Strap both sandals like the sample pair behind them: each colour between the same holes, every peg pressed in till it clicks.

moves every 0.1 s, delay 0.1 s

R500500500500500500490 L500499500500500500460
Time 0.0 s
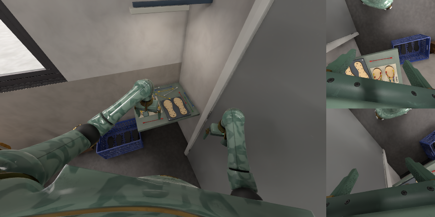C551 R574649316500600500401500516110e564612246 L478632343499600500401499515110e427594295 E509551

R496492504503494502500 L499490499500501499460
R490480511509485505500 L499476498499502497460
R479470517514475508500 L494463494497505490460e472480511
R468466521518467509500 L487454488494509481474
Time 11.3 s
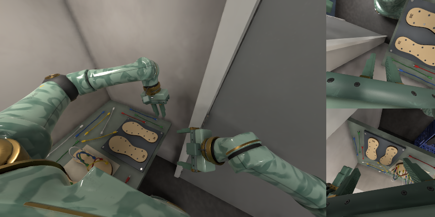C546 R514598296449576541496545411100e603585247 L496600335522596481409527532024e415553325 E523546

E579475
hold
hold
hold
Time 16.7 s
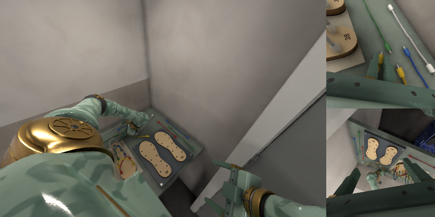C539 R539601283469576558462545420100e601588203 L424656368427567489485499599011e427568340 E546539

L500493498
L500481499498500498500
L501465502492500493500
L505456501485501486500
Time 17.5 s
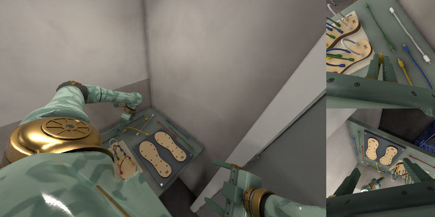C539 R539601283469576557462545420100e601588203 L430632366452582469499535594011e415552338 E546539

L528486480485525471500
L529493477487527471500
L530498476488527472500
L531503474489526472500
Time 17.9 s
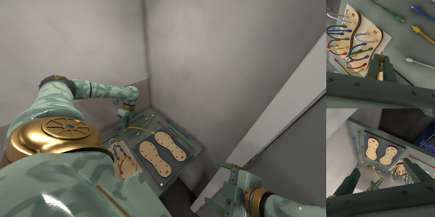C539 R539601283469576557462545420100e601588203 L442627358476590464550543575011e409545334 E546539

L532508472488524472500
L532511472487522472500
L532515471486521473500
L531519472485518474500
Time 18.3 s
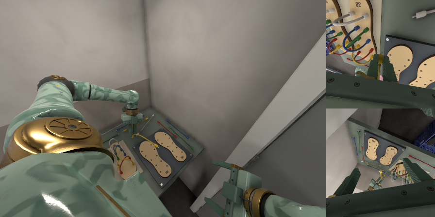C539 R539601283469576557462545420100e601588203 L454630348496589454583529548011e408545334 E546539

L525520477486513479500
L518520484489508484500
L512519489493503489500e512513506
L507518493496501494500
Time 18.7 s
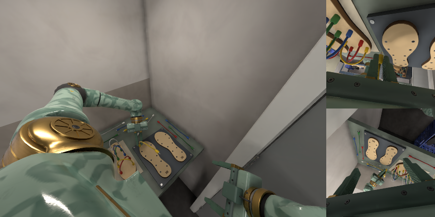C539 R539601283469576557462545420100e601588203 L465639338512576436597506526011e414553336 E546539

L503511497498500497500
hold
hold
hold
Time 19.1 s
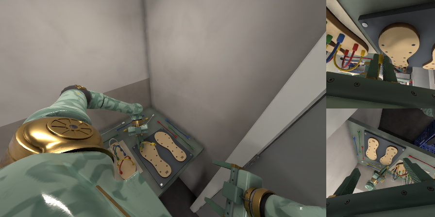C539 R539601283469576557462545420100e601588203 L466643337515573434597503525011e416556338 E546539

hold
hold
hold
L499506501
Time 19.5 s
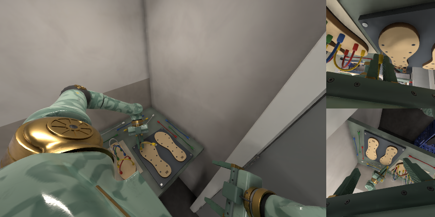C539 R539601283469576557462545420100e601588203 L466643337515573434597503525011e416556338 E546539

L499511502
L500511501
L500508500501500501500
L500506499
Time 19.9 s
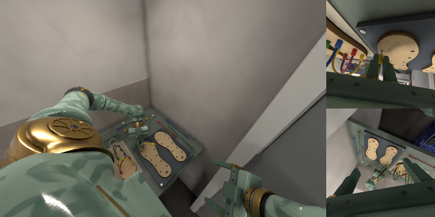C539 R539601283469576557462545420100e601588203 L466647337515573434597503525011e418558338 E546539

L499504499
L499503500
hold
hold
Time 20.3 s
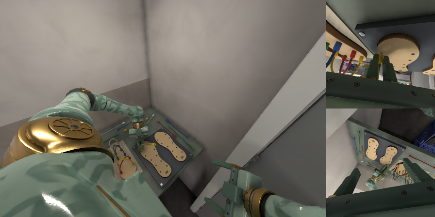C539 R539601283469576558462545420100e601588203 L466648337515574434597503525011e419559338 E546539

hold
hold
L499504500
L500508500
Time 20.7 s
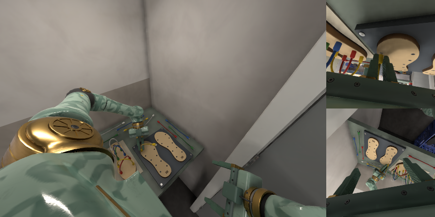C539 R539601283469576558462545420100e601588203 L466648337515574434597503525011e419559338 E546539

L500510499
L500511499501500500500
hold
hold
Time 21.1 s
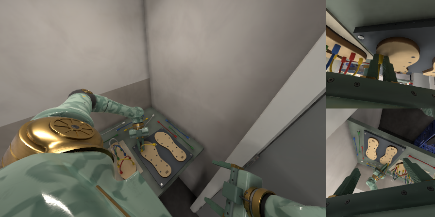C539 R539601283469576558462546420100e601588204 L466650338515573433597503525011e420561339 E546539

hold
hold
L500508499
hold
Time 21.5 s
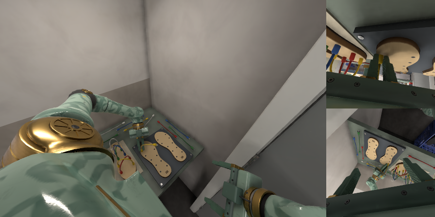C539 R539601283469576558462545420100e601588204 L466650338515573433597503525011e420561339 E546539

hold
hold
hold
hold
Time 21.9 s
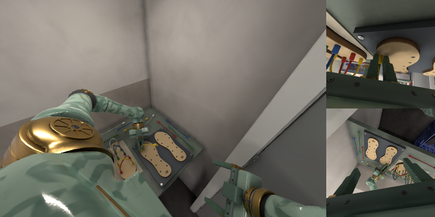C539 R539601283469576558462545420100e601588204 L466650338515573433597503525011e420561339 E546539

hold
hold
hold
hold
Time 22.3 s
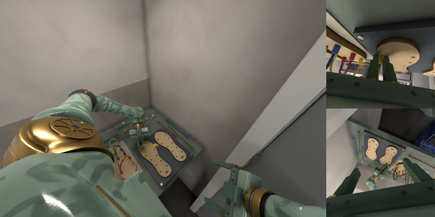C539 R539601283469576558462546420100e601588204 L466650338515573433597503525011e420561339 E546539

hold
hold
hold
hold
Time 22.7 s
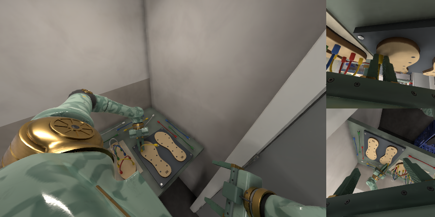C539 R539601283469576558462546420100e601588204 L466650338515573433597503525011e420561339 E546539

hold
hold
hold
hold
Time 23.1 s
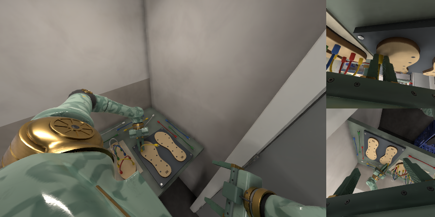C539 R539601283469576558462546420100e601588204 L466650338515573433597503525011e420561339 E546539

hold
hold
hold
hold
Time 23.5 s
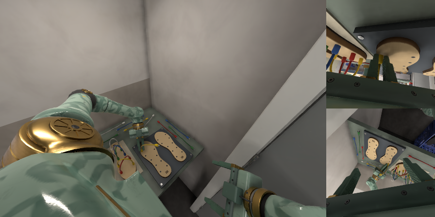C539 R539601283469576558462546420100e601588204 L466650338515573433597503525011e420561339 E546539

hold
hold
hold
hold
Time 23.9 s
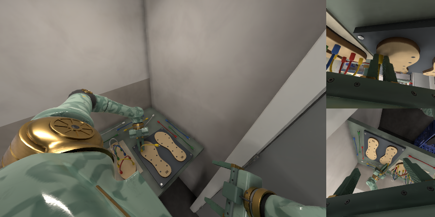C539 R539601283469576558462546420100e601588204 L466650338515573433597503525011e420561339 E546539

hold
hold
L500505499
L500502499501500501510
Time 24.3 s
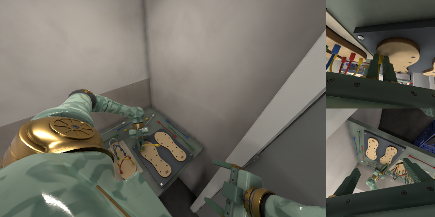C539 R539601283469576558462546420100e601588204 L466650338515573433597503525011e420561339 E546539

L500501499501500501508
hold
hold
L499498501
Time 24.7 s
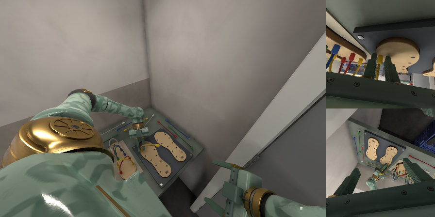C539 R539601283469576557462545420100e601588203 L466650337515574434597503525019e419560338 E546539

L498490508
L497481517
L496471523
L497465525503500500507
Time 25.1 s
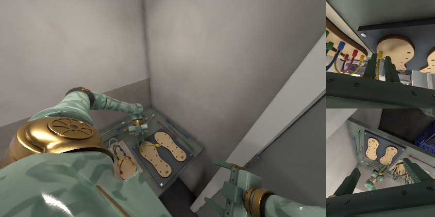C539 R539601283469576557462545420100e601588203 L465646341515574434597503525019e419559338 E546539

L501466529516502502500
L505472531530504504500
L509477530536507503500
L511481527537509500500
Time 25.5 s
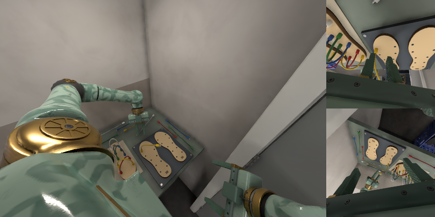C539 R539601283469576557462545420100e601588203 L466633353511587452597501523026e413550337 E546539

L514483525536512496500
L516483523535515492500
L517483520534517490500
L518482516532520488500
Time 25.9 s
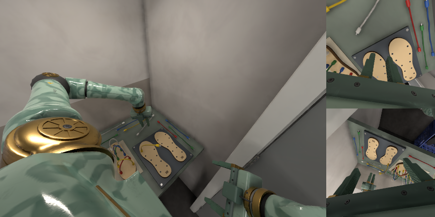C539 R539601283469576557462545420100e601588203 L471625364512599502599488503026e406542332 E546539

L520482511529523486500
L521482506526525485500
L520483501523527484500
L518485496520528483500e488494486
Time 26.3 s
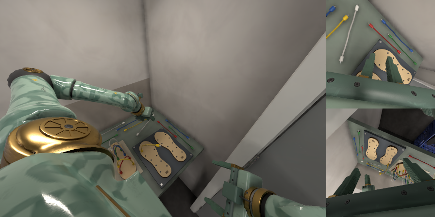C539 R539601283469576557462545420100e601588203 L482616369541583537587475458026e400537326 E546539

L515488490516527484500
L513490487513526485500
L510493485510526486500
L508493484508525486500
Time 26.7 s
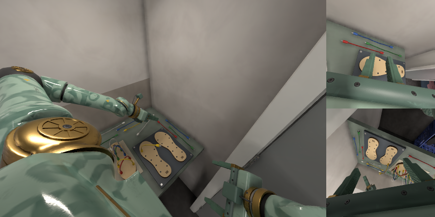C539 R539601283469576557462545420100e601588203 L488611365569565532561472426026e397534322 E546539

L506494481506525486500
L504494476505527485500
L500496472502528485500
L497497469500529485500
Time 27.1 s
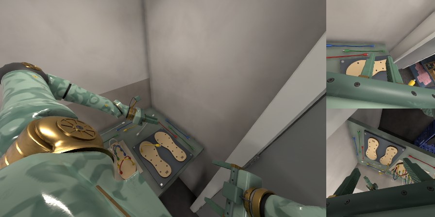C539 R539601283469576557462545420100e601588203 L490608357589546507522473406026e400532325 E546539

L494499467498529485500
L491501466496529486500
L489504466494527488500
L489506468493524490500
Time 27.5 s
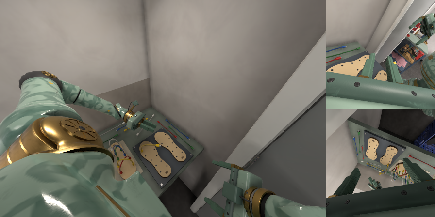C539 R539601283469576557462545420100e601588203 L487608341590524463470470409026e403540329 E546539

L495510473495517493500
L501511480497509496500
L502507488
hold
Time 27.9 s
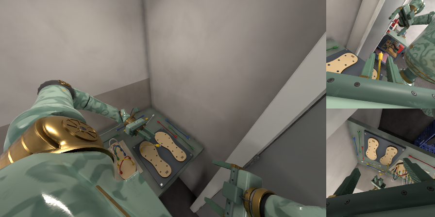C539 R539601283469576557462545420100e601588203 L485612331582513444450468420026e407548332 E546539

L500500499
hold
L501501499
L507504494
L512507489500501500500
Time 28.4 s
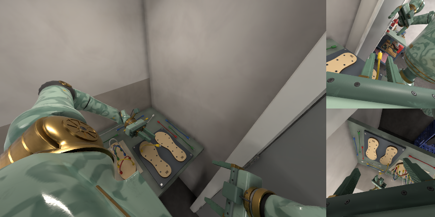C539 R539601283469576557462545420100e601588203 L485613331581513444450468420026e407549332 E546539

L513507488
L512507489
L509505492
L506504494
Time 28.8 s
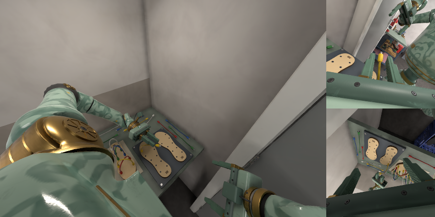C539 R539601283469576557462545420100e601588203 L490616327581513443449468420026e409552333 E546539

L503502497
L501500499500500500474
hold
hold
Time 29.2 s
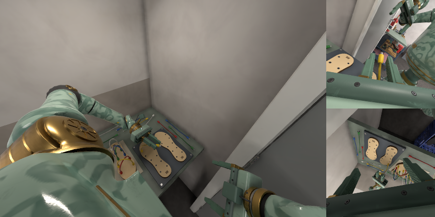C539 R539601283469576557462545420100e601588203 L492617325581513443449468420019e410554333 E546539

hold
L500500500500500501500
L499500502499502506500
L498501504499506511500
L497502506499508516500
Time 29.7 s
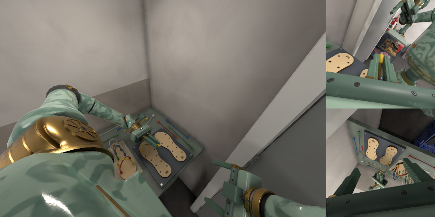C539 R539601283469576557462545420100e601588203 L492617325580514442449467421011e410553334 E546539

L497503508499509519500
L496504509499509521500
L496504509499509523500
L495505509500507526500
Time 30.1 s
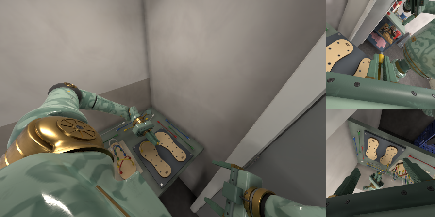C539 R539601283469576557462545420100e601588203 L491618328567531433450453427011e411552335 E546539

L494506509501506528500
L494507509502504529500
L493508510502502531500
L493509509503498532500
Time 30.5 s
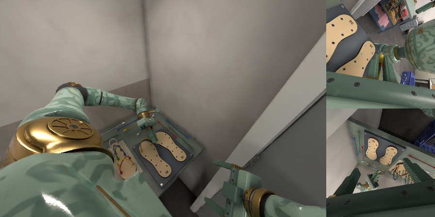C539 R539601283469576557462545420100e601588203 L489621332544553427465436432011e415553338 E546539

L493509508504495531500
L494508507505491529500
L495507506505488528500
L495507506505485526500
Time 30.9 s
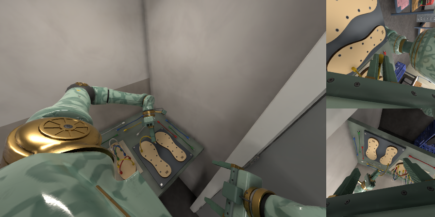C539 R539601283469576557462545420100e601588203 L486624335518570431500430429011e421555340 E546539

L496507505505483525500
L497507504505481523500
L497507503504479521500
L498506503503477520500
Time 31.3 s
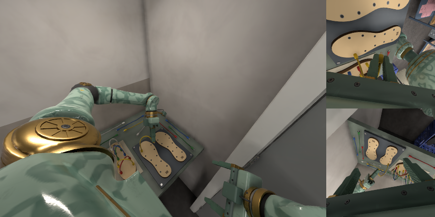C539 R539601283469576557462545420100e601588203 L484628338503580440546446430011e423555342 E546539

L499506503503476520500
L500506502503475520500e504499502
L501507501502474519500
L502509500501473519500
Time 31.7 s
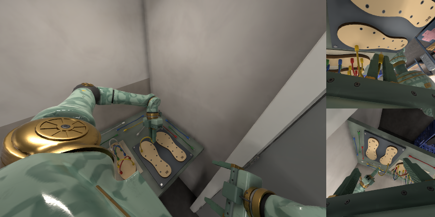C539 R539601283469576557462545420100e601588203 L483631339499583444581468451011e425556342 E546539

L501511500500473519500
L502515500499474518500
L502519500498477515500
L501521500499486508500
